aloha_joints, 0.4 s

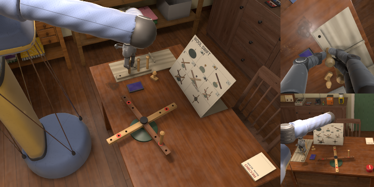R joints 76 25 -111 101 -66 -18 108, 638 -57 860, 0 0 -100, 55 83 0, 3, tips 0 -13 176, 15 12 178, -15 12 178. Torso joints 929. Base. Camera 338 -1143 1917, 21 61 -77, 95 -32 1
[1.324, 0.436, -1.932, 1.765, -1.155, -0.310, 1.889, 0.02, 0.000, -0.013, 0.176, 0.015, 0.012, 0.178, -0.015, 0.012, 0.178, 0.929, 0.000, 0.000, 0.000]

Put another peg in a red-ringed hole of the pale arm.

[1.355, 0.468, -1.915, 1.840, -1.181, -0.330, 1.928, 0.00, 0.000, -0.006, 0.173, 0.015, 0.008, 0.176, -0.015, 0.008, 0.176, 0.929, 0.000, 0.000, 0.000]
